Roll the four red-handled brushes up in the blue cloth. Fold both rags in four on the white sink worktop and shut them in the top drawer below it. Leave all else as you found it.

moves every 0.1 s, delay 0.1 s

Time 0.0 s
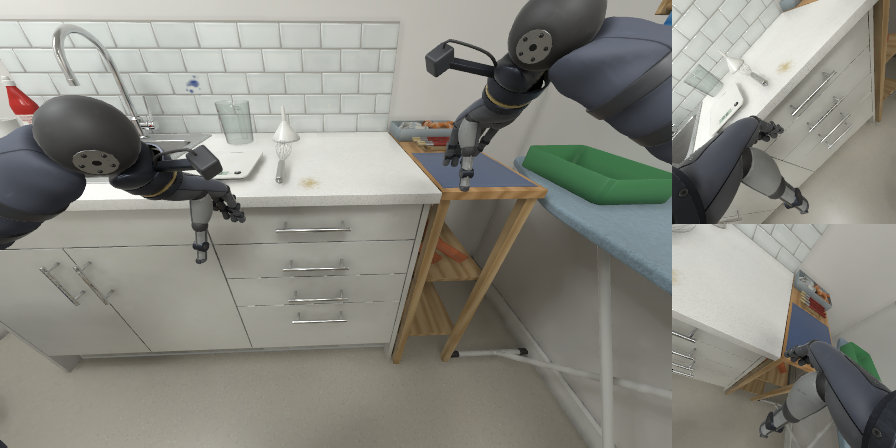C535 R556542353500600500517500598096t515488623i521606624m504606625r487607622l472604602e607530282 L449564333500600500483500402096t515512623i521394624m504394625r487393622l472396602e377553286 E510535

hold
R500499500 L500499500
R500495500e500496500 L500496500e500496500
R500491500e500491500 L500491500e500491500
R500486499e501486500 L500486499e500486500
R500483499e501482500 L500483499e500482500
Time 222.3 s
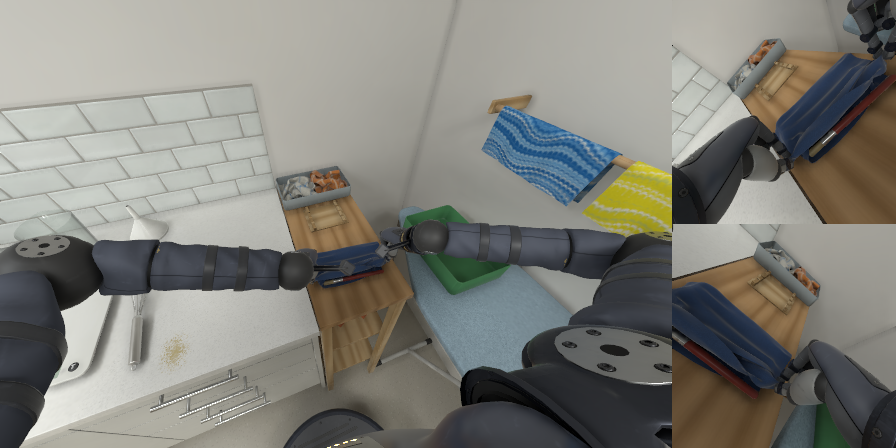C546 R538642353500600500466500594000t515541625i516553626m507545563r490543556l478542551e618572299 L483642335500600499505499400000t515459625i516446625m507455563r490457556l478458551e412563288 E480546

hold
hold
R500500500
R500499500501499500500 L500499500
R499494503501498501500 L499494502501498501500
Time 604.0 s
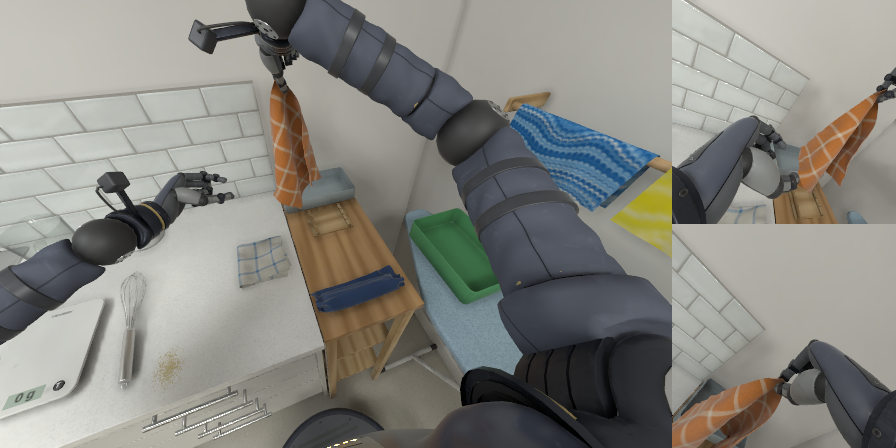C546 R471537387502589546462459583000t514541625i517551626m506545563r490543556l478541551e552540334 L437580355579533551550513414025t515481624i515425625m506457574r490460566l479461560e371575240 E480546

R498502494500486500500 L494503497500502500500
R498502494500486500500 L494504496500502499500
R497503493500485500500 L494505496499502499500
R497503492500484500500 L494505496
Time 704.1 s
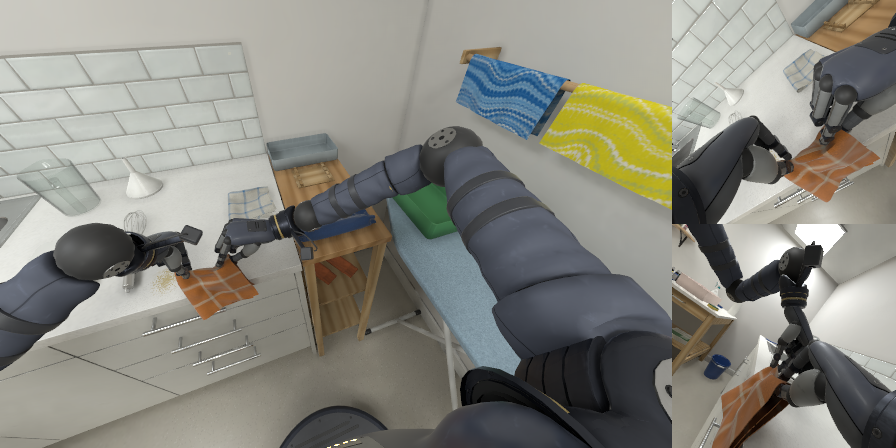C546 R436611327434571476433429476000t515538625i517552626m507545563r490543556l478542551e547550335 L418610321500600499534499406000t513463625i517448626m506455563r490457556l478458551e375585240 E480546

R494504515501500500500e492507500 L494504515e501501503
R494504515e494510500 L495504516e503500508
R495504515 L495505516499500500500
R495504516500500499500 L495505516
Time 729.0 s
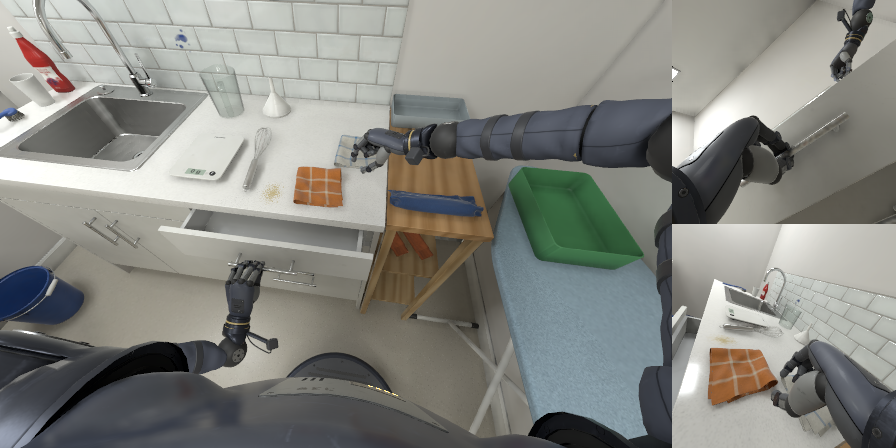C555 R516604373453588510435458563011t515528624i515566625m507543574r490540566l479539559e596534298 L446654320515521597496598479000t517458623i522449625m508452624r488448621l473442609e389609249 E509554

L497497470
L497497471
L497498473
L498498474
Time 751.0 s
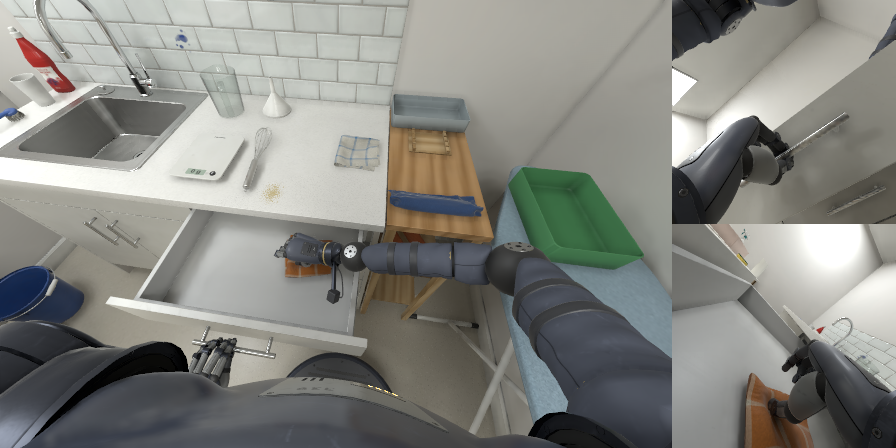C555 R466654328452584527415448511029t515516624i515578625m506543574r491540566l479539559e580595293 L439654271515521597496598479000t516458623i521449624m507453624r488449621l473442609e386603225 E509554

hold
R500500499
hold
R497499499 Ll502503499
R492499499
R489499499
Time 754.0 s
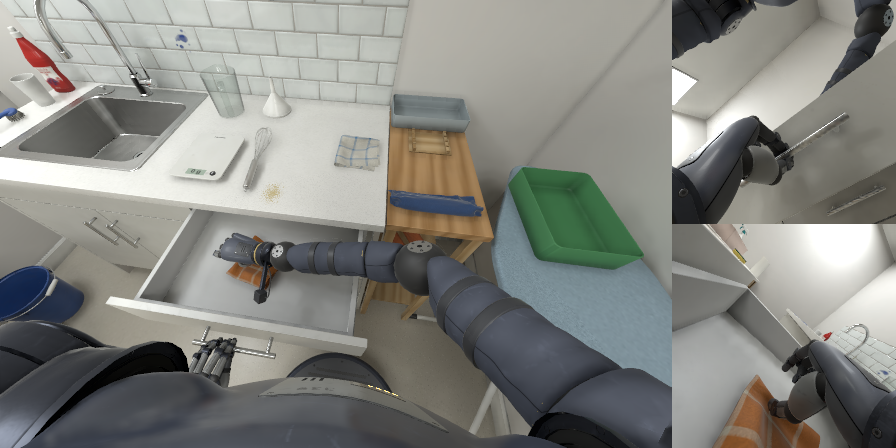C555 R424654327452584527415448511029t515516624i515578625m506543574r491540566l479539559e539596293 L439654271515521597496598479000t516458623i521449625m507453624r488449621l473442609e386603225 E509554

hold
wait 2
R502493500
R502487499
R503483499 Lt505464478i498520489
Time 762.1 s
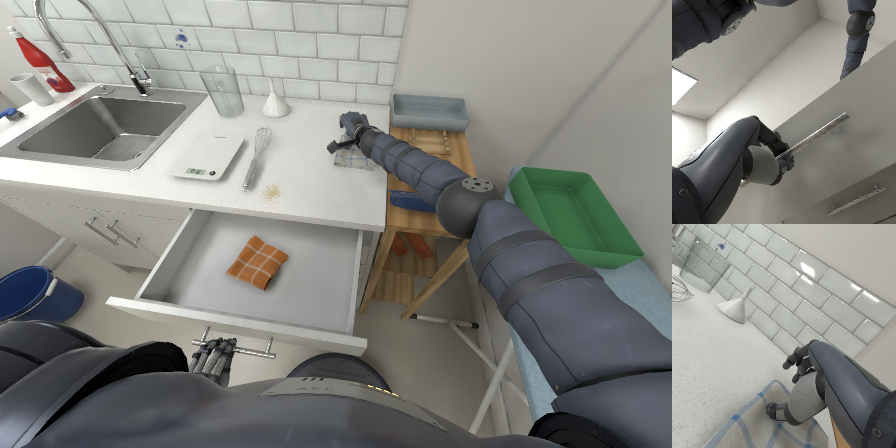C555 R507617423484582555477443579037t515511624i515582625m506543574r491540566l479539559e553571307 L439654271515521597496598479000t517458623i521450624m507454623r488449621l473442609e386603225 E509554

hold
R501499499 Lr500504498
R501500499
hold
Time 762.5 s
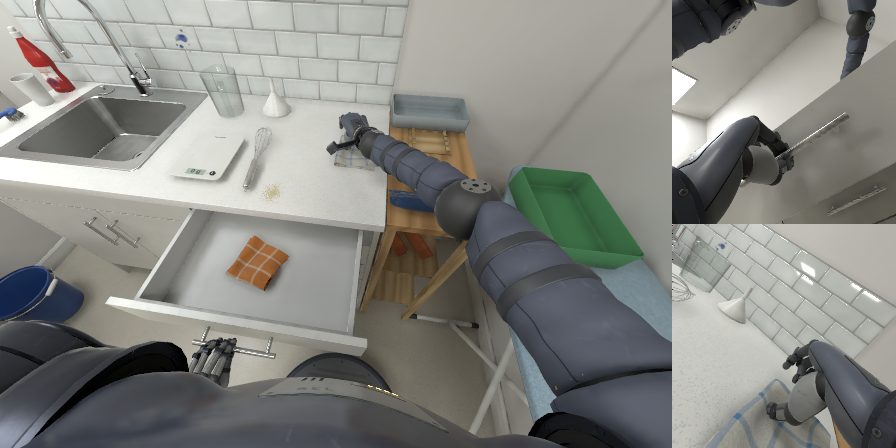C555 R507617423484582555477443579037t515511624i515582625m506543574r491540566l479539559e552571307 L439654271515521597496598479000t517458623i521450624m507454623r488449621l473442609e386603225 E509554

R500500499 Lr501505498
R500500499
hold
Rt500499500
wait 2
R501500500
hold
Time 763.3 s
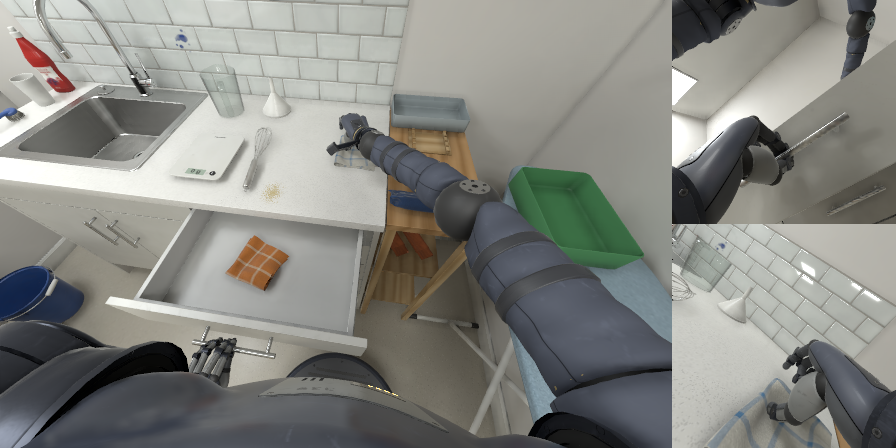C555 R507618423484582555477443579036t515511624i515582625m506543574r491540566l479539559e552572307 L439654271515521597496598479000t517458623i521450624m507453623r488449621l473442609e386603225 E509554

Rt500498500
R500500499
R499500496 Lt506464479
R499500493499501500500
R499500492499502500500
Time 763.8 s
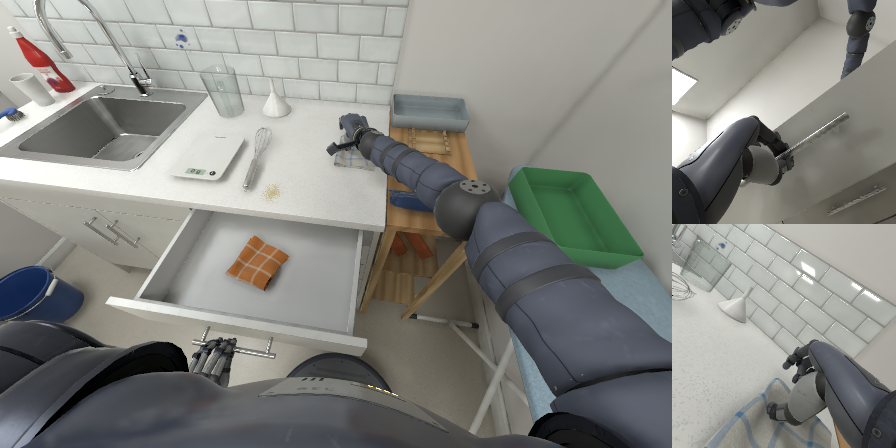C555 R507618422484582555477443579036t515511624i515582625m506543574r491540566l479539559e553572307 L439654271515521597496598479000t517458623i521450624m507453623r488449621l473442609e386603225 E509554

R498500491499502500500t500497500
R498500490499502500500
R498500489498502500500
R498500487498502500500
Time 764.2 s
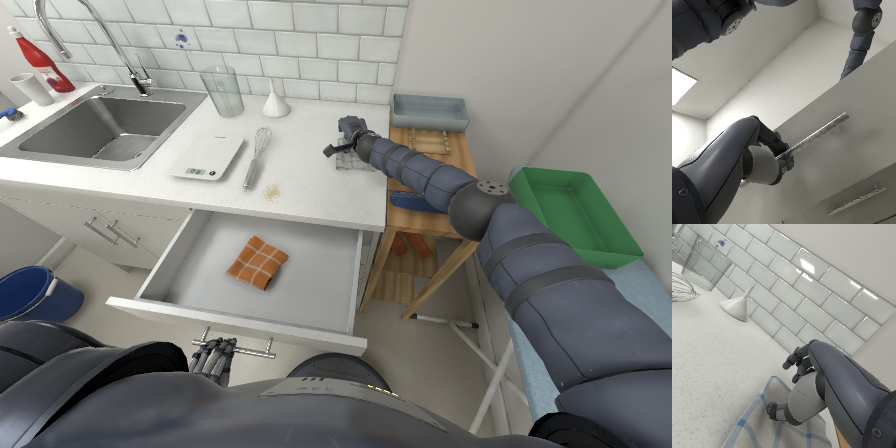C555 R506618419486583554480444581036t515511624i515582625m506543574r491540566l479539559e559573307 L439654271515521597496598479000t517458623i521450624m507453623r488449621l473442609e386603225 E509554

R497500486498502500500
R497500484498502500500
R497500482497503500500t501497500
R496500481497503500500
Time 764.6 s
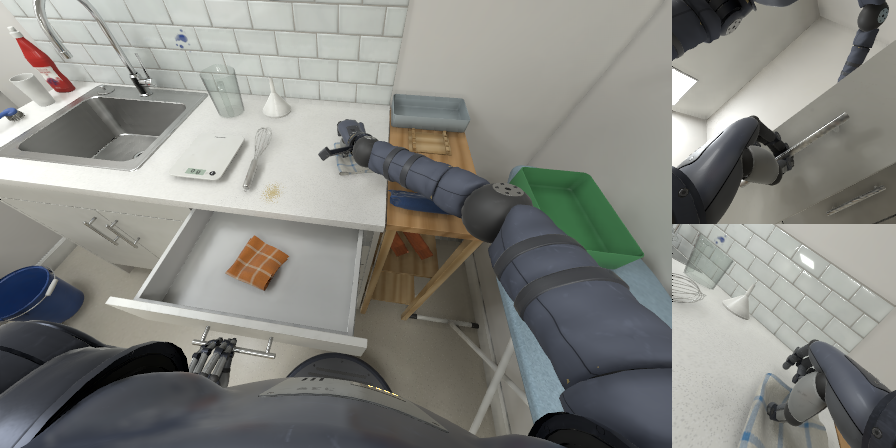C555 R505618413488585552482447583037t515511624i515582625m506543574r491540566l479539559e565573306 L439654271515521597496598479000t517458623i521450624m507453623r488449621l473442609e386603225 E509554

R495500481497503499500e509498499
R495501480497503499500e508498499
R496501479497504499500e507500499
R496501478497504500500e507500499
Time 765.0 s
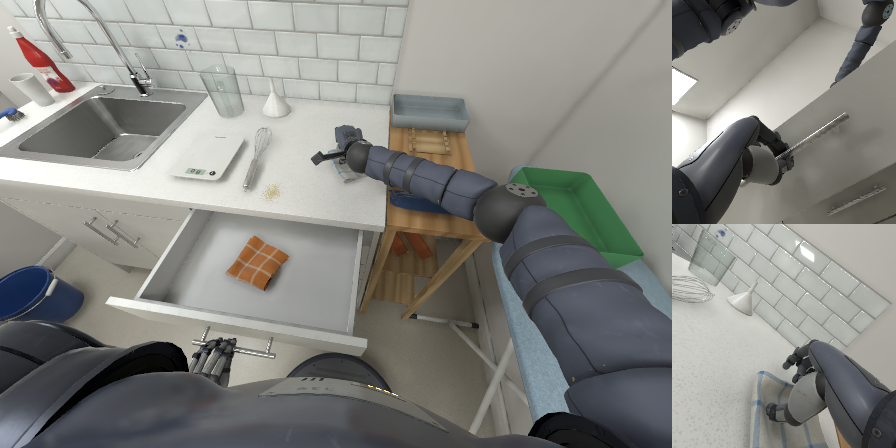C555 R503618405491587548486451586038t515510624i515582625m506543574r491540566l479539559e569573306 L439654271515521597496598479000t517458623i521450624m507454623r488449621l473442609e386603225 E509554

R495501479497503500500
R495500480497503499500
R495501480497503499500
R496501481497503500500
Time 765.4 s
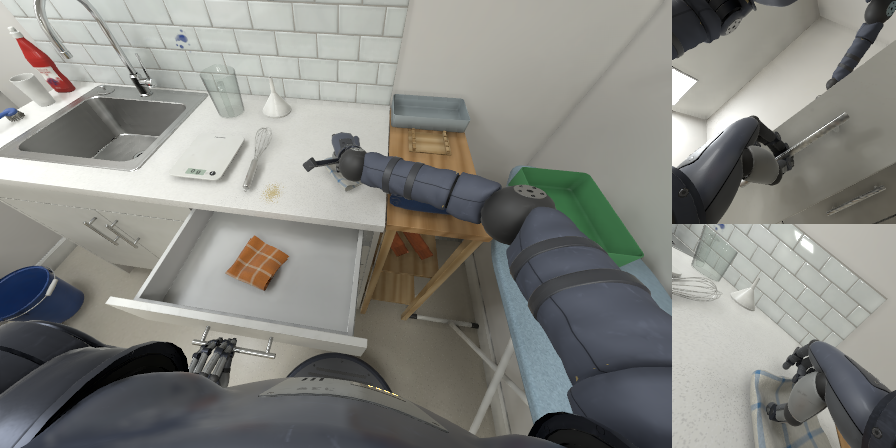C555 R501619396494589545490455589037t515510624i515582625m506543574r491540566l479539559e571573305 L439654271515521597496598479000t517458623i521450624m507454623r488449621l473442609e386603225 E509554

R497500482497503500500t500498501
R497500484497503500500
R497501485498503500500 Lt505464479r501506497
R497501487498502499500
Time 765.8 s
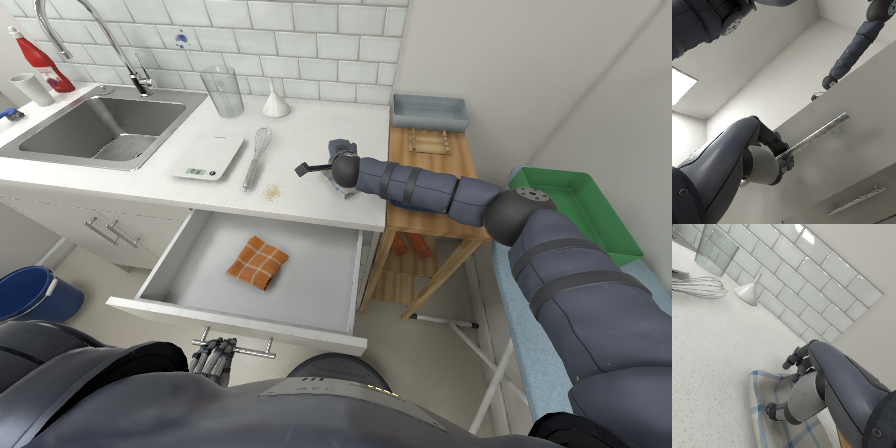C555 R499619387496591541495459591037t515511625i515582625m506543574r491540566l479539559e573574305 L439654271515521597496598479000t517458623i521450624m507454623r488449621l473442609e386603225 E509554

R498500488499502499500e499498501
R498500490499502500500t500496499
R498501491 Lr501505497
R498501491499501500500
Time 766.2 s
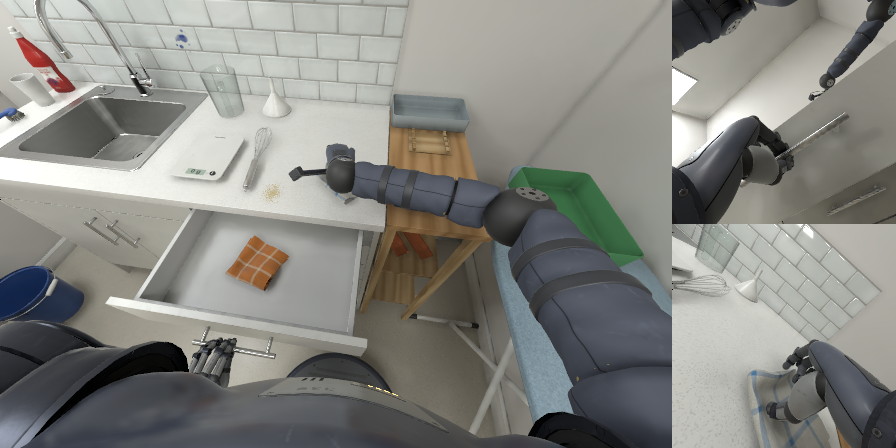C555 R498619383498592539497461592036t515511625i515582625m506543574r491540566l479539559e572574305 L439654271515521597496598479000t517458623i521450624m507454623r488449621l473442609e386603225 E509554

R499500492499501500500t500497500
R499500495499501500500
hold
Ll501502500
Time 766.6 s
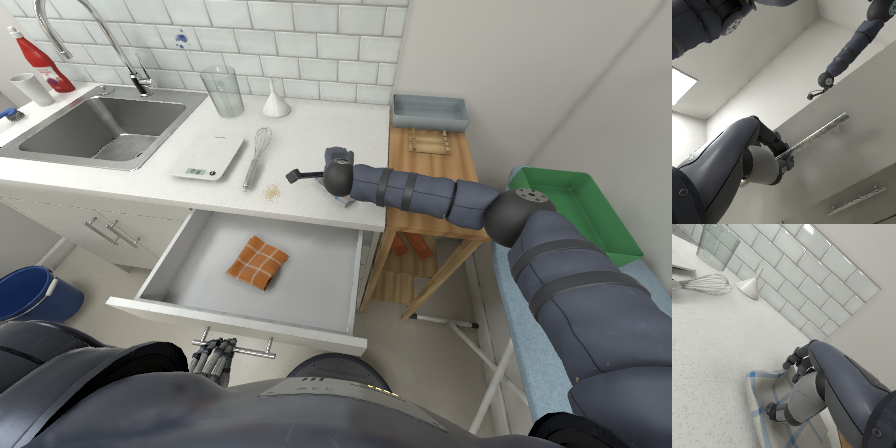C555 R498619380499593538498462593037t515510624i515582625m506543574r491540566l479539559e572574305 L439654271515521597496598479000t517458623i521450624m507454623r488449620l473442609e386603225 E509554

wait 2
R500500498500498500500 Ll500502499
R500500495501495500500
R500500493501494500500
R500500491501493500500
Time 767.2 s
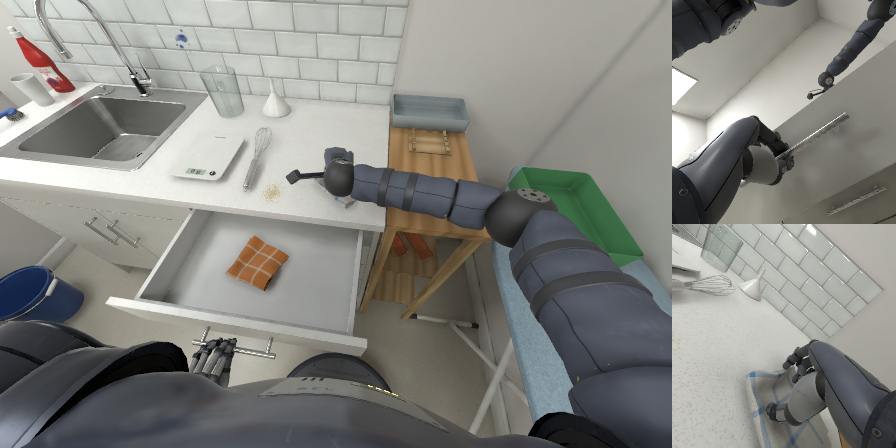C555 R497619379498593538495462592037t515510624i515582625m506543574r491540566l479539559e574574304 L439654271515521597496598479000t517458623i521450624m507454623r488449620l473442609e386603225 E509554

R499500489501491500500 Lr501504498
R499500488501489500500
R499500486501488500500e518495496
R499500485501487501500 Lr500504498
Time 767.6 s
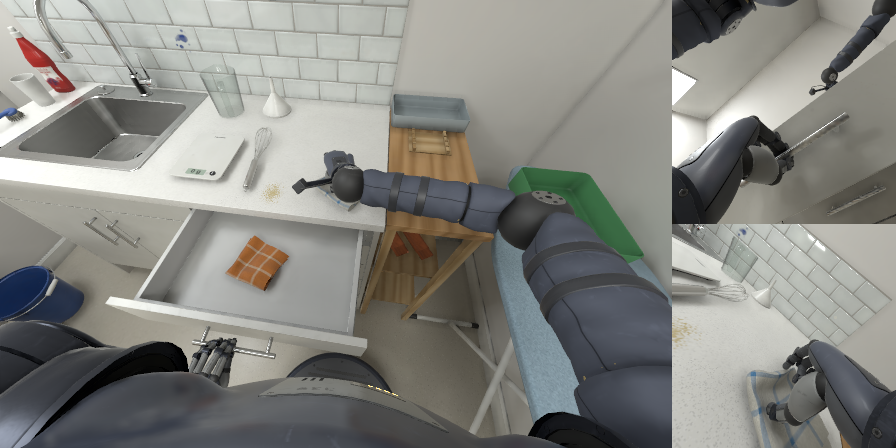C555 R497619375493592538483461591037t515511624i515582625m506543574r491540566l479539559e579574303 L439654271515521597496598479000t517458623i521450624m507454623r488449620l473442609e386603225 E509554

R499500484500486500500
R499500484500486500500
R499500485501487500500
R499500487501489501500 Lr501505498
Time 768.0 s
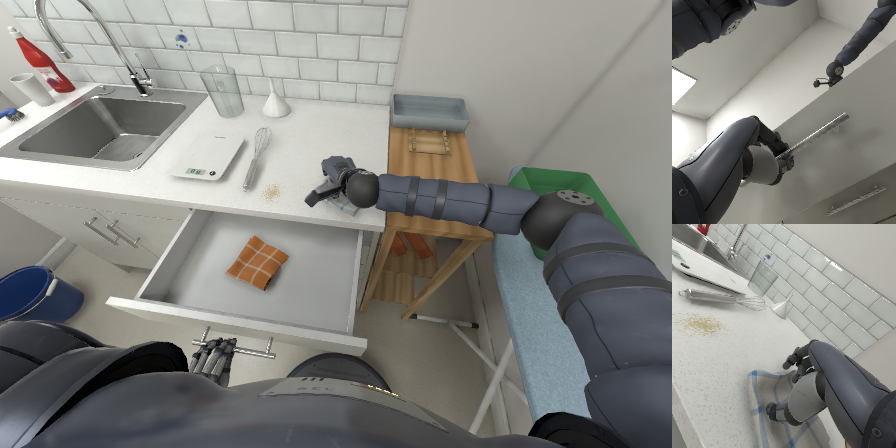C555 R496619368485592536464461584037t515511624i515582625m506543574r491540566l479539559e588572301 L439654271515521597496598479000t517458623i521450624m507454623r488449621l473442609e386603225 E509554

R499500488501491501500
R499500490501492500500
R500500492500493500500
R500500494500494500500
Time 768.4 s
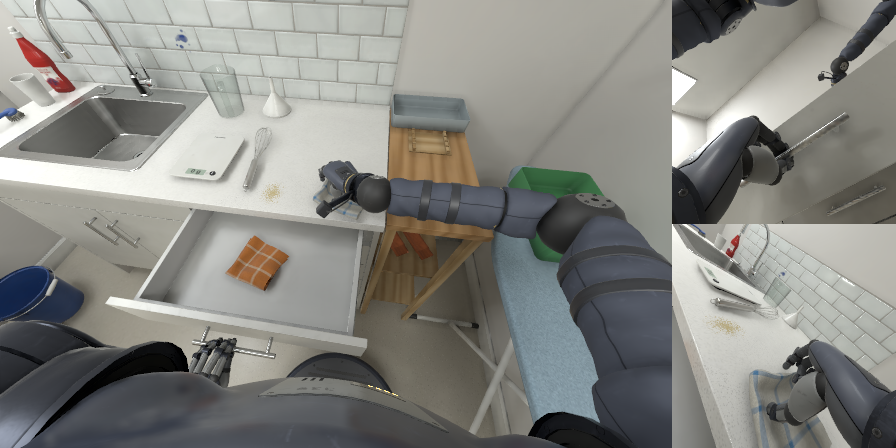C555 R495619363480591535453459578037t515511624i515582625m506543574r491540566l479539559e592571299 L439654271515521597496598479000t517458623i521450624m507454623r488449621l473442609e386603225 E509554

R500500496
hold
hold
hold
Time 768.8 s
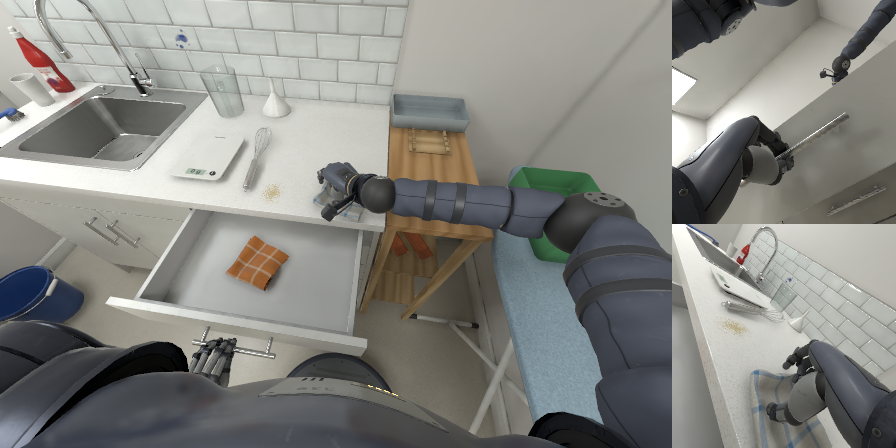C555 R495619362478591534450460576037t515511624i515582625m506543574r491540566l479539559e593570299 L439654271515521597496598479000t517458623i521450624m507454623r488449621l473442609e386603225 E509554

R500499500
R500494500e501494501
R500489499e501490502
R501486499t501500500e501490502
R501485499t500502500e503490501
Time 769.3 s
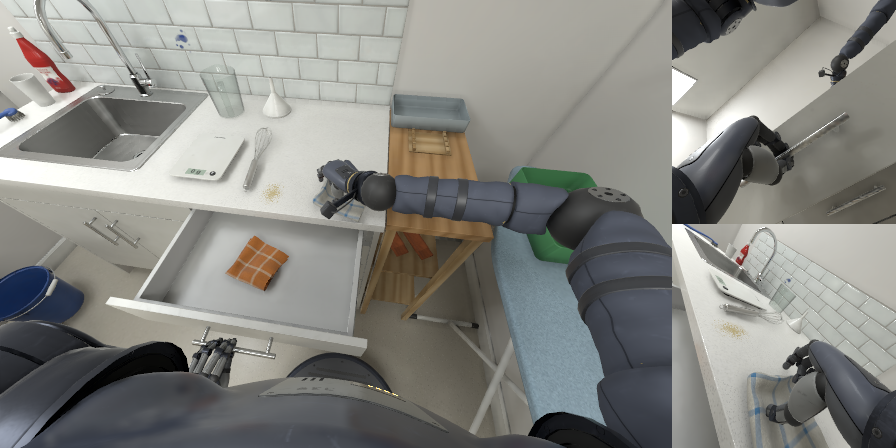C555 R495617362478591534450460576039t515508624i515582625m506543574r491540566l479539559e593568300 L439654271515521597496598479000t517458623i521450624m507454623r488449621l473442609e386603225 E509554

R501486498e502492501 Lt506464479
R501488498501501500500e503494500
R501493498e501497500
Re500499500
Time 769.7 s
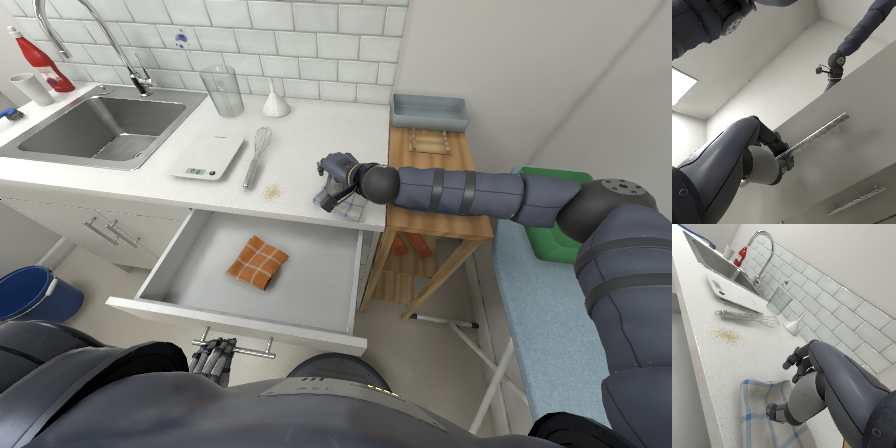C555 R495611362478591535450459577038t515510624i515582625m506543574r491540566l479539559e594565300 L439654271515521597496598479000t517458623i521450624m507454623r488449621l473442609e386603225 E509554

R500499499
hold
R500499499500501501500t500496500i500505500
R500497496501504501500t500491500i500510500
R501496493503507501500t500491500i500509500
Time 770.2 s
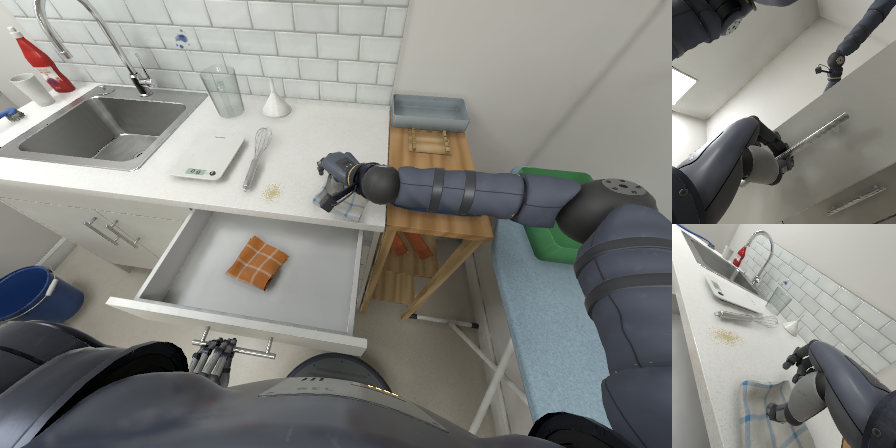C555 R495611362478591535451459577039t515510624i515584626m506543574r491540566l479539559e594565300 L439654271515521597496598479000t517458623i521450624m507454623r488449621l473442609e386603225 E509554

R502496491504509501500
R503497490504511500500
R502498489505511500500
R502498489505512501500e492511501
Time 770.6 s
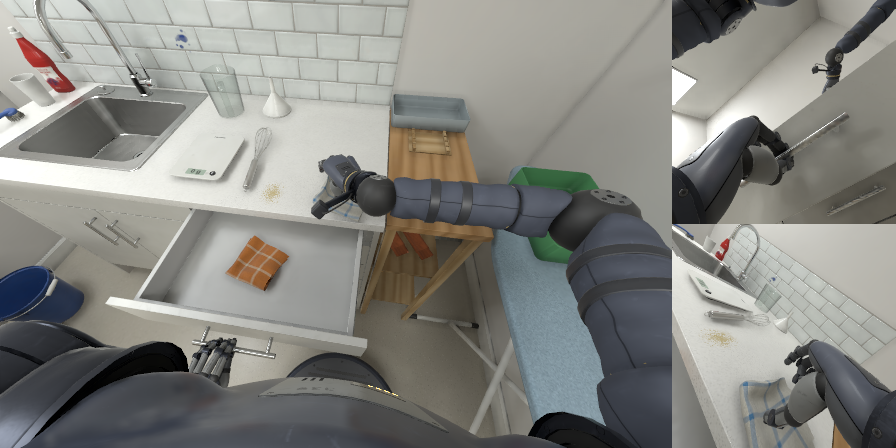C555 R496609358483589543463454581052t515501624i515592626m506543574r491540566l479539559e592571299 L439654271515521597496598479000t517458623i521450624m507454623r488449621l473442609e386603225 E509554

R503498489505512501500
R503498488505512501500
R502498488505513501500
R502497488505513501500
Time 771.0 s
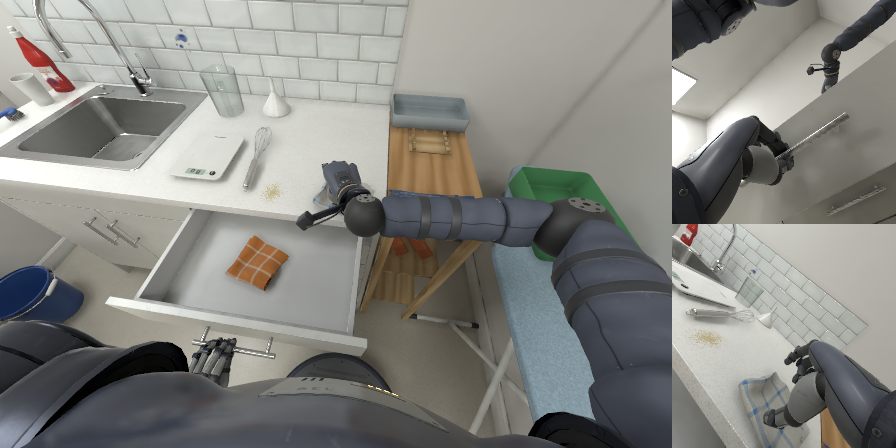C555 R497608354489585551477448582052t515501624i515593626m506543574r491540566l479539559e589574299 L439654271515521597496598479000t517458623i521450624m507454623r488449621l473442609e386603225 E509554

R502497488505513501500
R503498488505513501500
R503499489505513501500e481509502
R502502489505513500500e480509502
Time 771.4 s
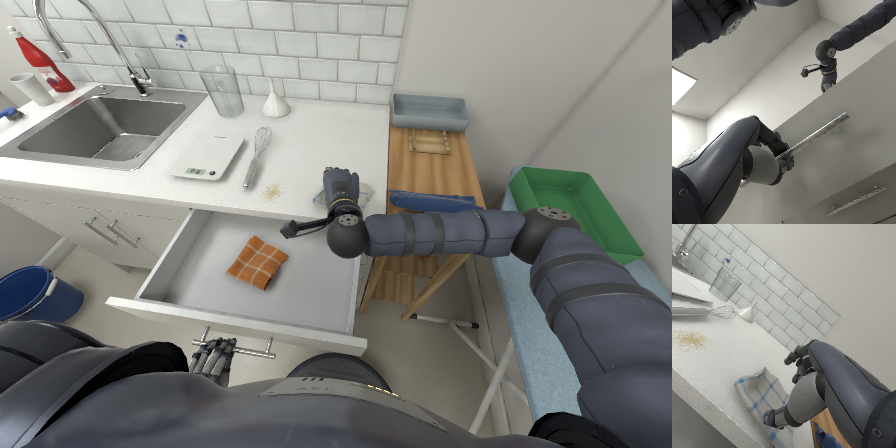C555 R498607350498581558494442581052t515501624i515593626m506543574r491540566l479539559e582580300 L439654271515521597496598479000t517458623i521450624m507454623r488449621l473442609e386603225 E509554

R501508491505512500500e480512500 Ll501501500
R501515493505511501500e481515498
R501518495504511501500
R501520496503510500500
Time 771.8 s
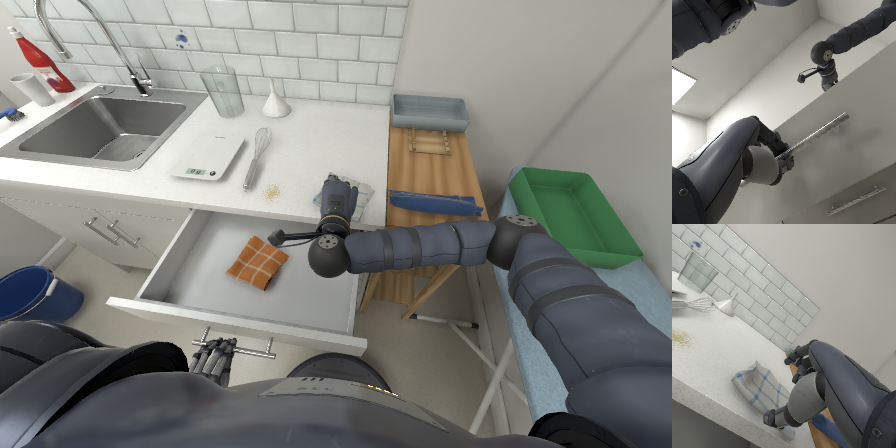C555 R499612346509576564510435576052t515501624i515593626m506543574r491540566l479539559e572587299 L439654271515521597496598479000t517458623i521450624m507454623r488449621l474442609e386603225 E509554

R500519498502506500500
R500518499502503500500
R501516499501501500500e498512493 Ll500501499
R501515499e501516490
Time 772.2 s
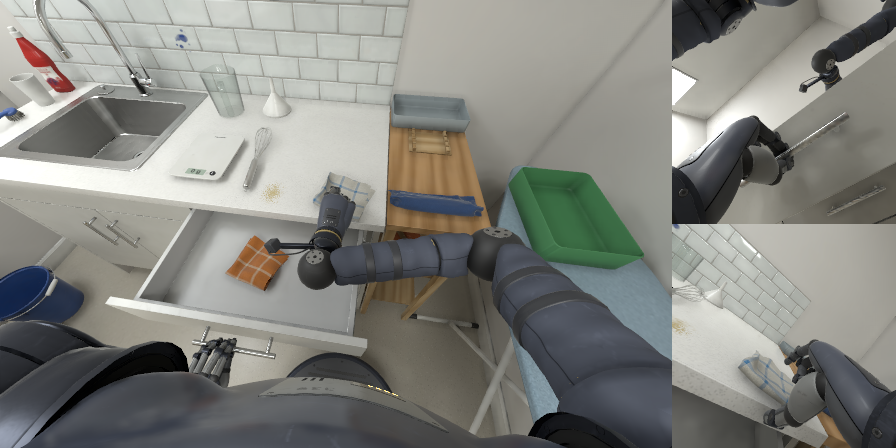C555 R500619346514574565517433573052t515501624i515593626m506543574r491540566l479539559e569592298 L439654271515521597496598479000t517458623i521450624m507454623r488449621l474442609e386603225 E509554

R501515500
R501514500
R500513500 Ll500501500
R500512499
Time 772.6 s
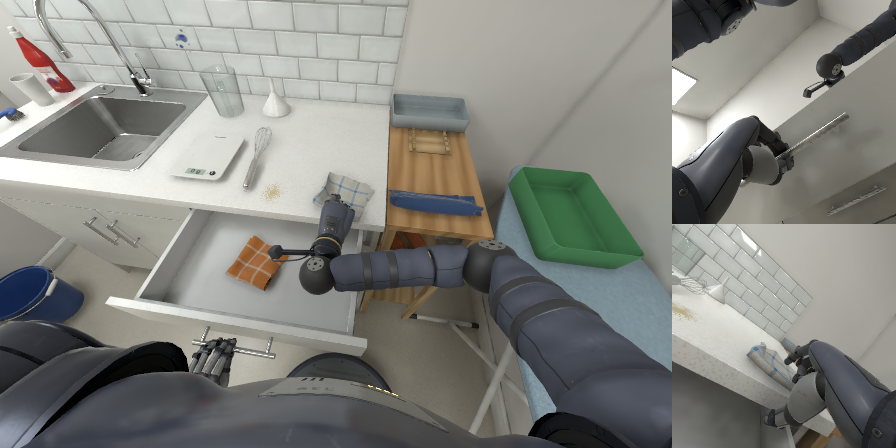C555 R500625346515574565517433572052t515501624i515593626m506543574r491540566l479539559e569597294 L439654271515521597496598479000t517458623i521450624m507454623r488449621l474442608e386603225 E509554

R500507499 L500497498500499500500
hold
R501500499
hold
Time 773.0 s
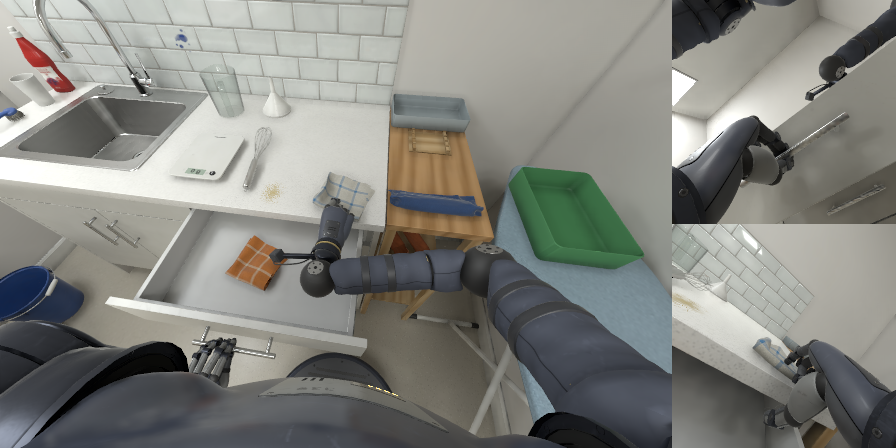C555 R500629346515574565517433572052t515501624i515593626m506543574r491540566l479539559e569598293 L438654271514521597496598479000t517458623i521450624m507454623r488449621l474442609e385603225 E509554

hold
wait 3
R500500500
hold
R500500499
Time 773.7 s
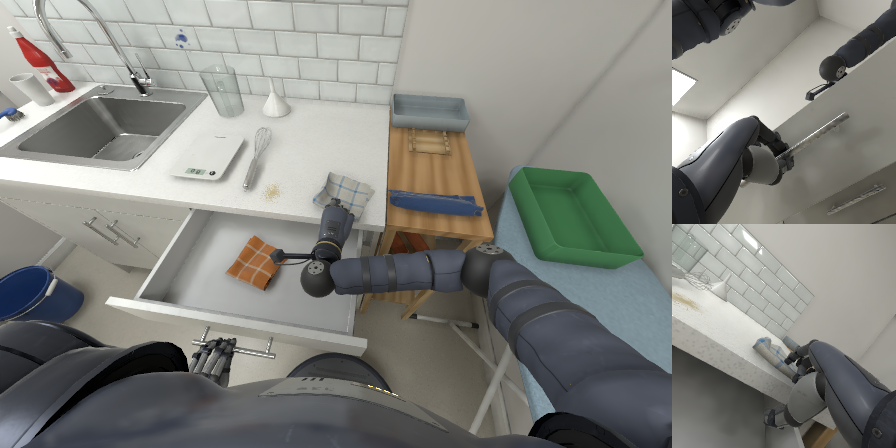C555 R500629346514574565517433572052t515501624i515593626m506543574r491540566l479539559e569598293 L438654271514521597496598479000t517458623i521450624m507454623r488449621l474442609e385603225 E509554

hold
R500501499
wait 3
R501500499
R501501499
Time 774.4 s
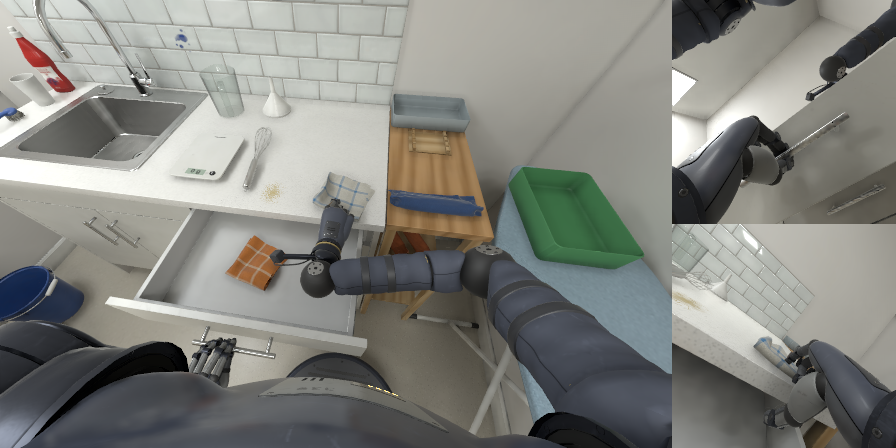C555 R500629346514574565517433572052t515501624i515593626m506543574r491540566l479539559e569599293 L439654271514521597496598479000t517458623i521450624m507454623r488449621l474442609e385603225 E509554

hold
hold
hold
R499499497500499500500
R498499495500497500500
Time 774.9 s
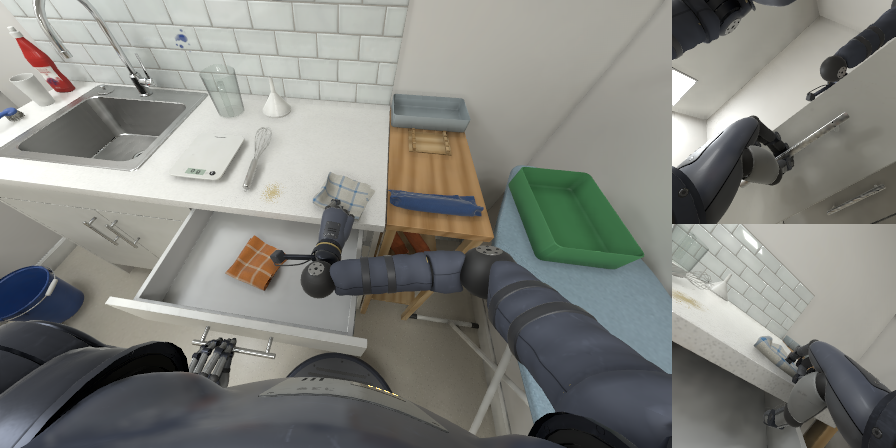C555 R500630346514574565517433572052t515501624i515593626m506543574r491540566l479539559e569599293 L439654271514521597496598479000t517458623i521450624m507454623r488449621l474442609e385603225 E509554

R498499493500496500500
R498499491500495500500
R497500489499494500500
R497500488499493500500
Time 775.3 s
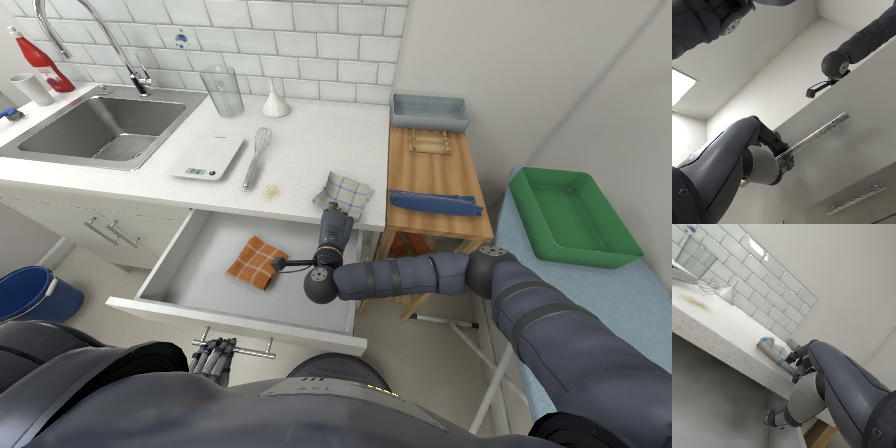C555 R498630343510575566512433574052t515501624i515593626m506543574r491540566l479539559e571599293 L439654271514521597496598479000t517458623i521450624m507454623r488449621l474442609e385603225 E509554

R497499488499492500500
R497499488500492500500
R497499490500493500500e507495501
R497499491500494500500e505495502
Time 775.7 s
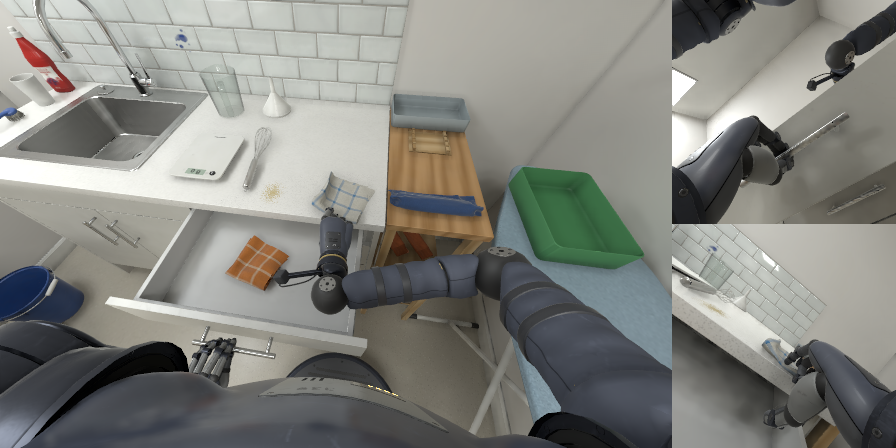C555 R497630338503575566503434575052t515501624i515593626m506543574r491540566l479539559e574598292 L438654271514521597496598479000t517458623i521450624m507454623r488449621l474442609e385603225 E509554

R497499493500495500500
R498500494 Lr500505497
R500500497500499500500 L500497498500500499500
hold
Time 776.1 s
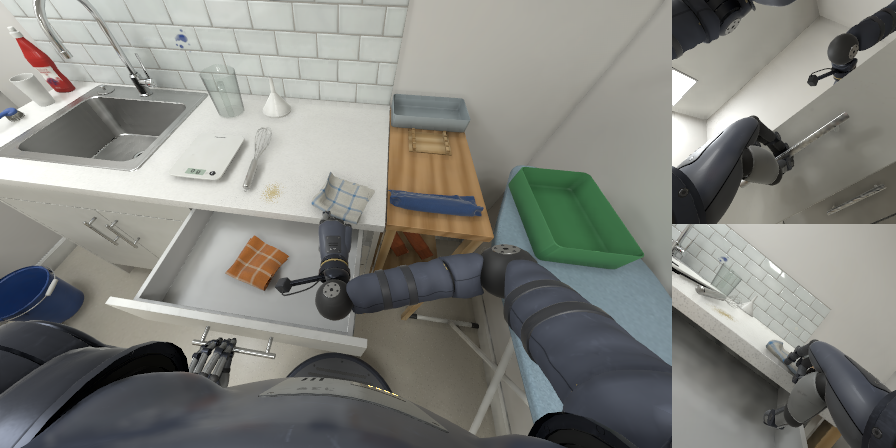C555 R495630336499575566499434575052t515501624i515593626m506543574r491540566l479539559e576597292 L438654271515521597496598479000t517458623i521450624m507454623r488449621l474442609e386603225 E509554

hold
hold
R501496500
R501492501
R501491502
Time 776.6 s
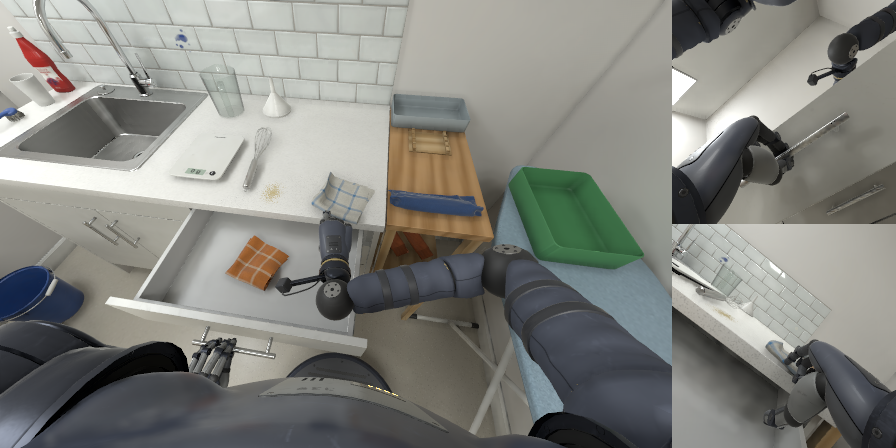C555 R496629336499575566499434575052t515501624i515593626m506543574r491540566l479539559e576597292 L439654271515521597496598479000t517458623i521450624m507454623r487449620l473442609e385603225 E509554

R501492502
R502493503500501500500
R503494504500503500500
R503495505500505500500
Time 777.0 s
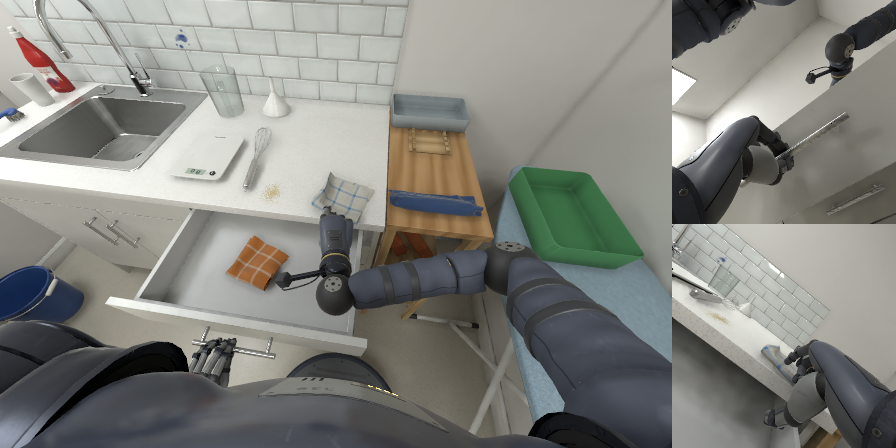C555 R496626337500575566499434575052t515501624i515593626m506543574r491540566l479539559e577596293 L439654271515521597496598479000t517458623i521450624m507454623r487449620l473442609e385603225 E509554

R503497506501506500500
R504499507501507500500
R504500507501506500500e493500502
R504500507500506500500e493499502 Ll500501500
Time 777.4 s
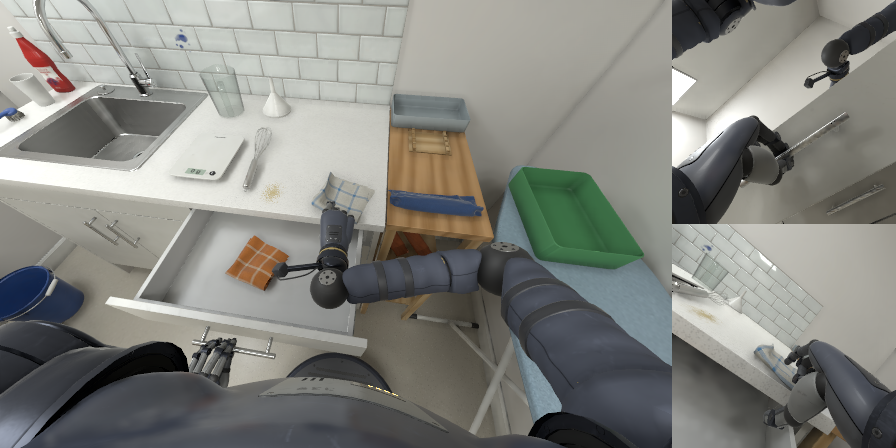C555 R498625340506575566506434575052t515501624i515593626m506543574r491540566l479539559e575596293 L439654271515521597496598479000t517458623i521450624m507454623r487449620l473442609e385603225 E509554

R504501506500506500500
R503503505501505500500
R503505504501505500500e495509495
R502506503e498511492 Lr501506497
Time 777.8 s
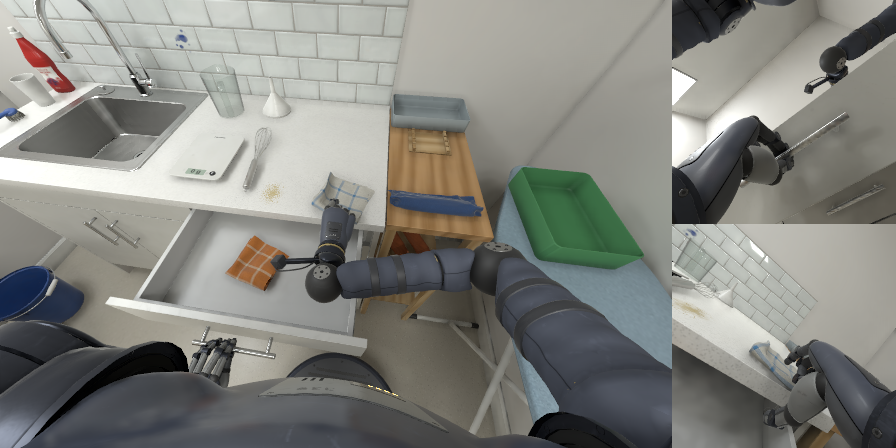C555 R500626343511574566512433573052t515501624i515593626m506543574r491540566l479539559e572597294 L439654271515521597496598479000t517458623i521450624m507454623r487449620l473442609e385603225 E509554

R502507502e501510492
R503507502
R502507502
hold
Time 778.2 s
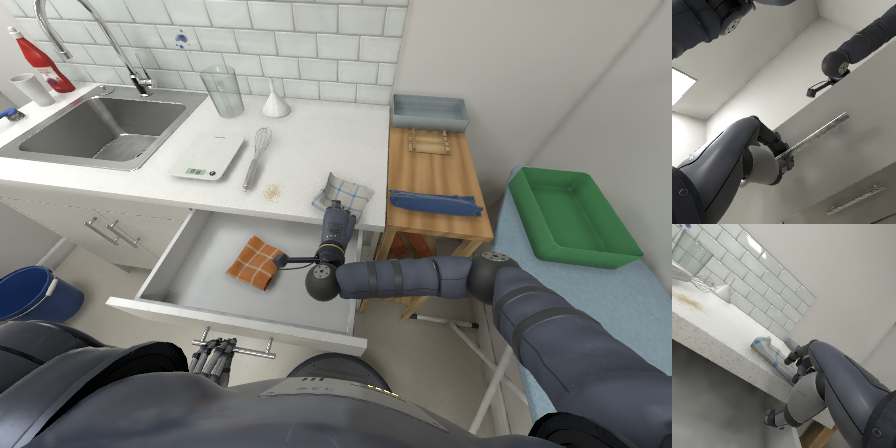C555 R501629345512575566514433573052t515501624i515593626m506543574r491540566l479539559e572601291 L438654271515521597496598479000t517458623i521450624m507454623r487450620l473442609e385603225 E509554

R500501499
Ll499501500
hold
Lt505464479
R500500499 Ll500502500
R500501499
hold
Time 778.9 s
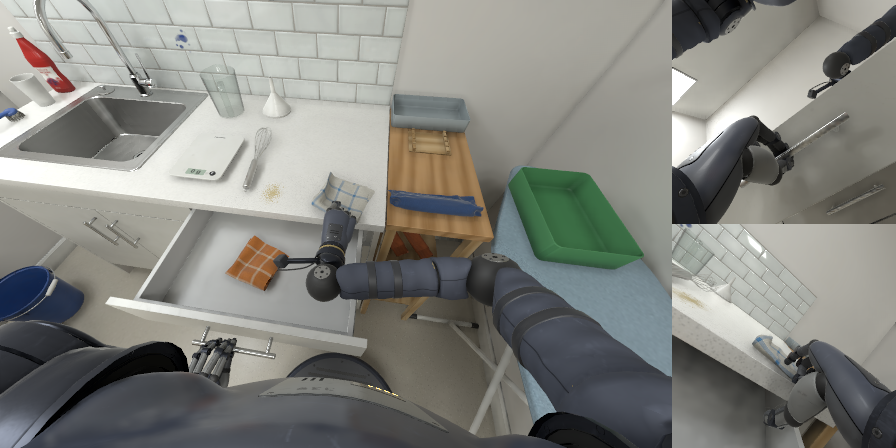C555 R500630345512575566514433573052t515501624i515593626m506543574r491540566l479539559e572601290 L439654271515521597496598479000t517458623i521450624m507454623r487450620l473442609e385603225 E509554

Ll501503499
R500500500
hold
R501500499 Ll500502500
R501500499
hold
